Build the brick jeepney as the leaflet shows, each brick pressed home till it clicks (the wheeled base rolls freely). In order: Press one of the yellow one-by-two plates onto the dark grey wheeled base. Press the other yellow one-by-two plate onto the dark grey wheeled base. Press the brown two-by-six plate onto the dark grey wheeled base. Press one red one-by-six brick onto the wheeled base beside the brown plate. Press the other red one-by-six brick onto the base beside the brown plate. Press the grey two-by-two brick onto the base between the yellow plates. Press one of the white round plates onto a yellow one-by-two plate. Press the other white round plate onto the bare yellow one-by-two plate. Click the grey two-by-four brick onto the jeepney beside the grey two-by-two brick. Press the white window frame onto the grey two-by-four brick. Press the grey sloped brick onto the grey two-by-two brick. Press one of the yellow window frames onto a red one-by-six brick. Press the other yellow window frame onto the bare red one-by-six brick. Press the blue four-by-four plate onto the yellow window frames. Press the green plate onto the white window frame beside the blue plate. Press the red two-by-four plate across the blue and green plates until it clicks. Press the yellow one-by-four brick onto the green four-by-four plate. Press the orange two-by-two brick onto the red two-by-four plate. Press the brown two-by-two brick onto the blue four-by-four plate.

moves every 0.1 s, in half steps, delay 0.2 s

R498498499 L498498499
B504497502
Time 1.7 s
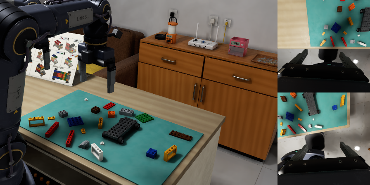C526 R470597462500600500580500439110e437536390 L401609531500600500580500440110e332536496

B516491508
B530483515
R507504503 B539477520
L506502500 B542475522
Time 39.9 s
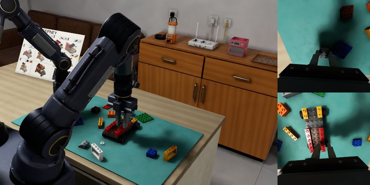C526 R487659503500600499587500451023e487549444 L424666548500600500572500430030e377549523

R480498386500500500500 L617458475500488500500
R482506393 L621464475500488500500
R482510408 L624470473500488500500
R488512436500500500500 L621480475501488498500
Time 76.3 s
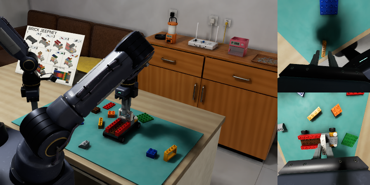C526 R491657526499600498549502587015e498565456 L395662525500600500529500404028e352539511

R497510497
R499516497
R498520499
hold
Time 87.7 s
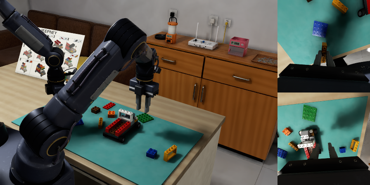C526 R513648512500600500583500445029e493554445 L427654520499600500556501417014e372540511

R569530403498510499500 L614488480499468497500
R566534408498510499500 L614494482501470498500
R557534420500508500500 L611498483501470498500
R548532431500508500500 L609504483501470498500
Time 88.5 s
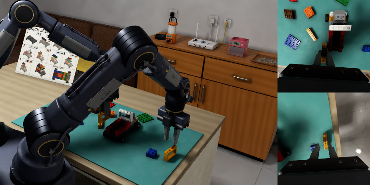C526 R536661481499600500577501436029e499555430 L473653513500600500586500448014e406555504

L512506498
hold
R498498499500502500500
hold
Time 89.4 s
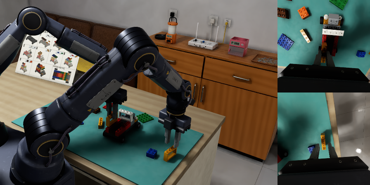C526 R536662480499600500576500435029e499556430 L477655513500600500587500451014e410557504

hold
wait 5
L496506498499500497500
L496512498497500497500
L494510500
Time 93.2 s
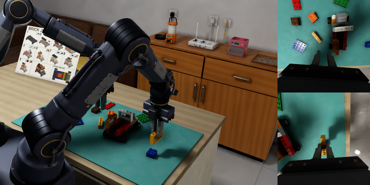C526 R517655491501600500581499441015e491550433 L460649522501600499572499431036e393549512

R399488555499488502500 L406560548500540500500
R408496550500490500500 L417566543499536502500
R423502539500492500500 L434560533501528503500
R447508528502494501500 L454550522502518501500
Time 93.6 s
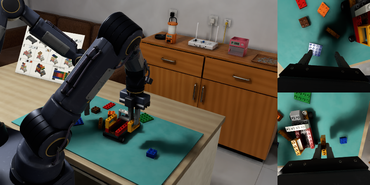C526 R495653503500600499586499448015e488548440 L440662533501600499548499413076e384550521

R467510517502496501500 L473534513500510500500
R484508506 L487516505500506500500
L496504500
hold
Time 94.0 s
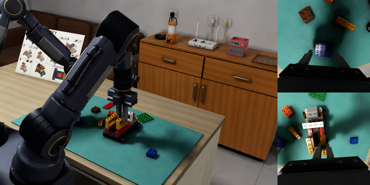C526 R487655508500600500587500451015e487549444 L434670536500600499539499408076e383552525

R498498499
hold
hold
hold
L501498498
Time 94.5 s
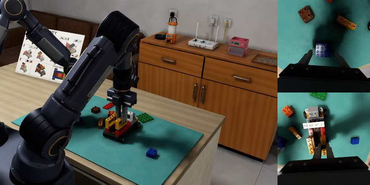C526 R487655508500600500587500451015e487549445 L434670536500600500539500408076e383552525

hold
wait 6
R499506497501500503500
R499512497502500505500
R496510498
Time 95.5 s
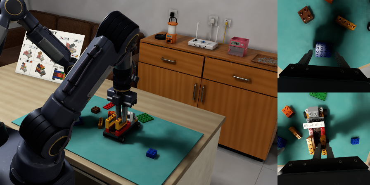C526 R487655508499600500587501451015e487549445 L434670536500600500539500408076e383552525

R494504500
R496506500
R498510499
R498514499
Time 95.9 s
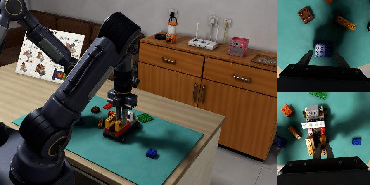C526 R487657507498600501587502451015e488550445 L434670536500600500539500408076e383552525

R496518498
R496516498
hold
hold
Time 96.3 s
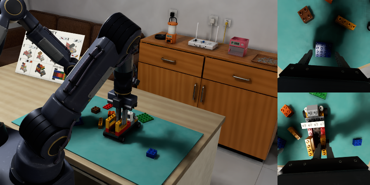C526 R487658508498600501587502451015e488550446 L434670536500600500539500408076e383552525

R497504497499500502510 L498516499
R497496497499500502508 L498532499
R496494498 L498530499
L498520499500500500460
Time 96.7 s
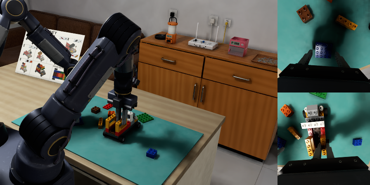C526 R487658508498600501587503451015e488550445 L434672536500600500539500408076e384553525

L499510497500500500460
L499504497500500500460
L498500499
L498500499500500500460
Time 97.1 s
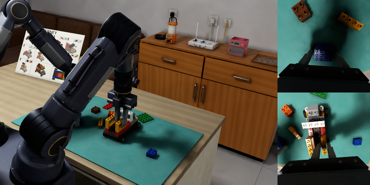C526 R487657507497600501587503451023e488550445 L434676536500600499539499408063e387556526

L498500499500500500490
L498500499501500498490
L498500499501500498490
hold
hold
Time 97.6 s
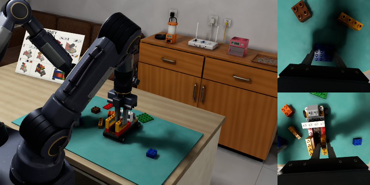C526 R487657507497600501587503451023e488550445 L434676536500600500539499408063e387555526

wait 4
R501478498 L507478494500496500500
R505458493 L518452488500492500500
R518456484 L535432478502486501500
R536468472501500498540 L552424470502480501500
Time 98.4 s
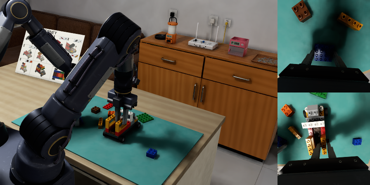C526 R487656507497600501587503451023e488550444 L435675536500600499540499408063e386555526

R556484458501500498540 L573422459500472500500
R573494444498500499540 L590420451498464499500
R585506436498500499540 L596432447500462500500
R591516432499500497533 L596444447500462500500
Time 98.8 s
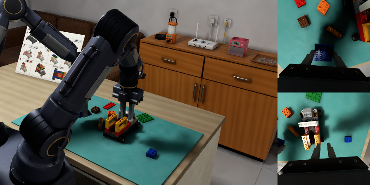C526 R495649502498600501587502451029e486547436 L446659530500600500553500415063e387550518

R594524431e524514469 L596464447500462500500
R589530431 L591484447500464500500
R576532443499500497500 L577504456501470498500
R560530454 L560514466501476498500
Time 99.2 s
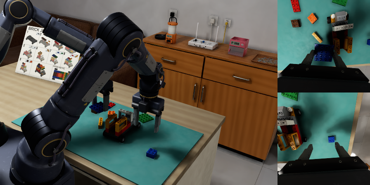C526 R515652488499600500587501451077e490548429 L467647519499600500575500434063e399551508

R542526468 L540518478499482497500
R526522480 L523518486499490497500
R508512492 L509510493501496498500
L501502498500498500500
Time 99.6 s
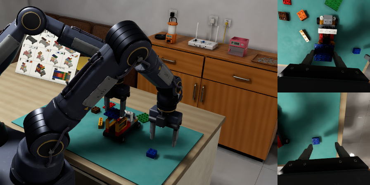C526 R529659478499600500587501451077e495552426 L481650511500600500586500450063e410558502

hold
hold
R498498499 L496500498
hold
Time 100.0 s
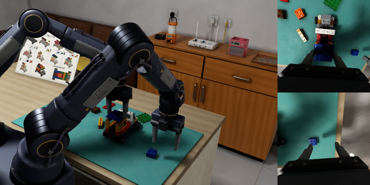C526 R530661477500600500587500451077e495552427 L483651510500600500588500452063e412559502

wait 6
L496498500
hold
hold
hold
hold
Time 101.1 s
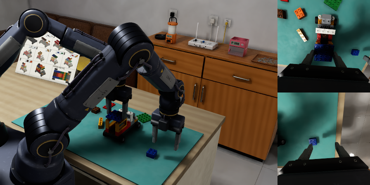C526 R530661477500600500587500451077e495552426 L482651510500600500587500452063e412559502

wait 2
L498506499
L498512499
L495510502
L493504501
L494508500
L496514500499500502500
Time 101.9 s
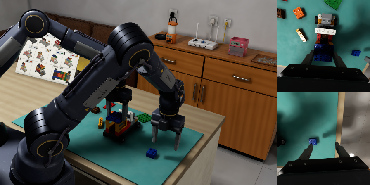C526 R530661477500600500587500451077e495552426 L482653510500600500587500451063e412559502

L496520500
L496526498
L496526498
hold
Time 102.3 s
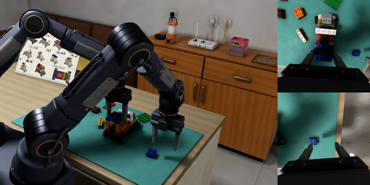C526 R530661477500600500587500451077e496552427 L482654510500600500587500451063e413560502

hold
hold
L494508498500500500510
L494498498500500500508
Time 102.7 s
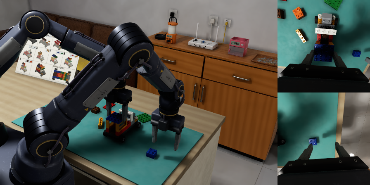C526 R530661477500600500587500451077e496553427 L482654511500600500587500451063e413560502

L496496498
L496494498
hold
hold
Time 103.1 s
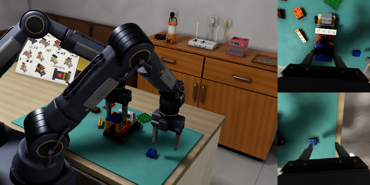C526 R530661477500600500587500451077e496553427 L482654511500600500587500451063e412560502

hold
hold
R495496511500502500500 L494476510500508500500
R491492527500504500500 L492454525500518500500
R486490550500508500500 L489454547500532500500
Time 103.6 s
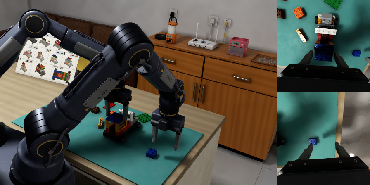C526 R530661477500600500587500451077e496552427 L482653511500600500587500451071e411559503

R482490575500512500500 L483472567500548500500
R478492599501514498500 L479490587500562500500
R475492613501516498500 L476504598500568500500
R472494618500518500500 L477518601500570500500
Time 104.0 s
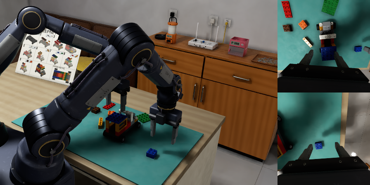C526 R527659490500600500584500445077e497555436 L480645522500600500569500428071e407559511

R472498618500520500500 L476528600500572500500
R473506617500518500500 L476540598500572500500
R472510618501518498500 L477546601501572498500
R472518618501518498500 L478552599501572498500
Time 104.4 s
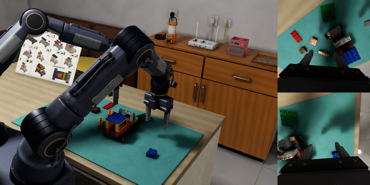C526 R523658512500600499576500435077e497560450 L475649541499600500530500405071e404564521

R471526616502518501500 L476554598501572498500
R476532600502516501500 L478552588500564500500
R481532583501512498500 L482546575502556501500
R485528557501508498500 L487538551503540499500
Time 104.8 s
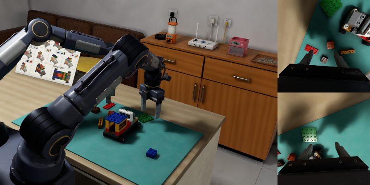C526 R517663538499600499567500426077e494572470 L471660564500600499477499403071e403576534

R490524535503506499500 L491530533503526499500
R496512514 L495516513
hold
R499498497500500500500 L499498497500500500500
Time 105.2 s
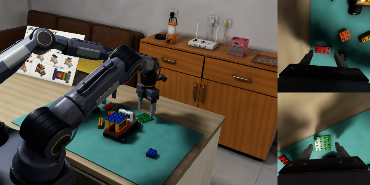C526 R514669552500600500561500421077e490583482 L468669576500600500448500415071e403586539

R499498497
hold
hold
hold
hold
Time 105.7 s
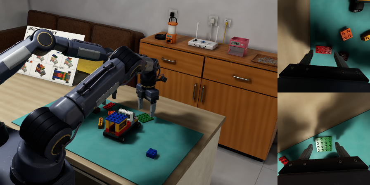C526 R514670552500600500561500421077e490584482 L468670576500600500447500415071e403587539

R499498497 L499500497
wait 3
R499516497
R499530497e509524504
R499532497 L498498499
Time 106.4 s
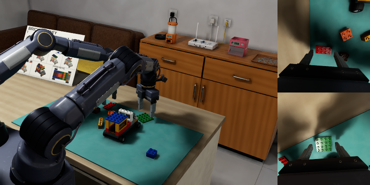C526 R514670552500600500561500421077e490585482 L468670576500600500447500415071e403587539

R498520499500498500460
R499510497500500500460
R497504497500500500460
hold
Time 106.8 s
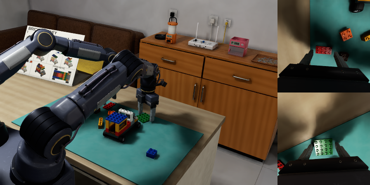C526 R514676552500600500561500421077e492588483 L468670576500600500447500415071e403587539

R498498499500500500460
R498498499500500500490
R498498499500500500490
R499498497501500498490
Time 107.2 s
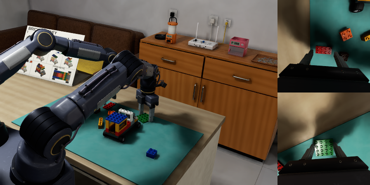C526 R514676552500600500561500421063e492588483 L468670576500600500447500415071e403587539

hold
R498498499500500500500
R498498499
hold
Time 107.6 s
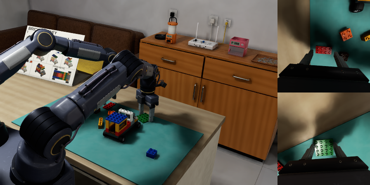C526 R514676552500600500561500421063e492588483 L468670576500600500447500415071e403587539

hold
R499472497
R497444497
R492424492500498500500
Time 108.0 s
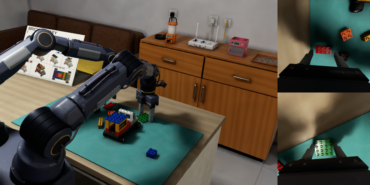C526 R514675552500600500561500421063e491587482 L468670576500600500447500415071e403587539

R486418488500494500500
R478418476500488500500
R466422462500484500500
R454438448500478500500
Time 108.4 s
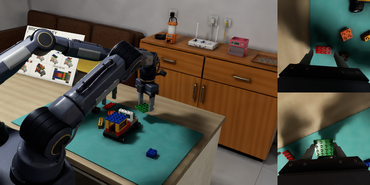C526 R511658549500600500565500424063e490575477 L468670576500600500447500415071e403587539

R444454438500472500500
R441472434500470500500
R444488436499472502500
R448500444499476502500e500472459
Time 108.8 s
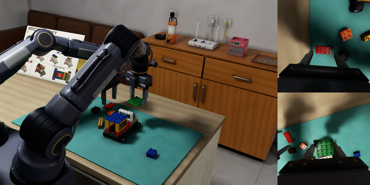C526 R502648539501600501576500435063e488563468 L468670576500600500447500415071e403587539

R459508457500480500500
R474510470498486499500
R484510480498492499500
R491506490
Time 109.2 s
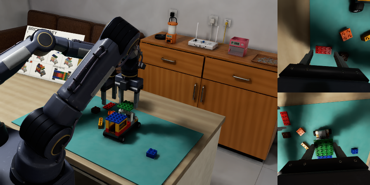C526 R493649528500600500586500449063e487556458 L468670576500600500447500415071e403587539

hold
hold
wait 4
R498508499499500502500
R498516499
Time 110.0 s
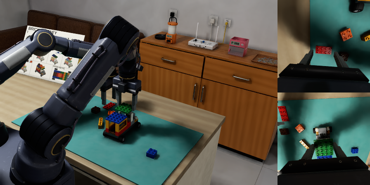C526 R491650526500600500587500451063e487555457 L468670576500600500447500415071e403587539

R498514499
R496506498
hold
R497498497
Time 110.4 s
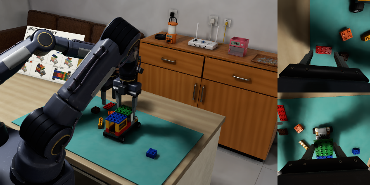C526 R491653526499600499587500451063e488556458 L468670576500600500447500415071e403587539

R497500497
R497502497
R496502500
R494502500
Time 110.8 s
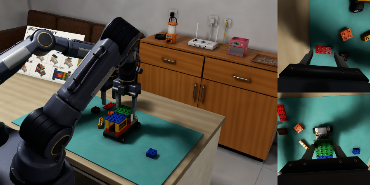C526 R491653526500600500587500451063e488556458 L468670576500600500447500415071e403587539

R496506500
R498510499
R498516499
R496520498
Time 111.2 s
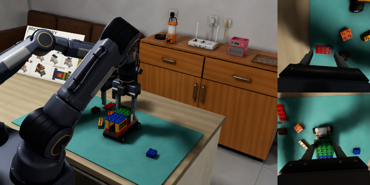C526 R491654526500600500587500451063e487556458 L468670576500600500447500415071e403587539

hold
R497516497
hold
hold
